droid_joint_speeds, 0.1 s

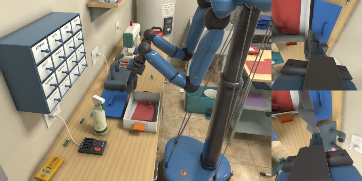R joints -27 10 118 -4 -104 -67, 497 -25 223, 38 12 -92, 92 0 39, 3. L joints -6 4 125 5 -106 98, 496 150 222, 38 -12 -92, 92 1 38, 3. Torso joints 830. Base. Camera 273 1251 884, 14 -82 -55, -99 -17 0

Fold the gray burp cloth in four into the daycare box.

[-0.26, -0.02, 0.03, -0.10, -0.02, 0.22, 1.00, 0.23, -0.15, 0.19, 0.09, -0.05, -0.19, 0.94, 0.000, 0.000, 0.000, 0.00]
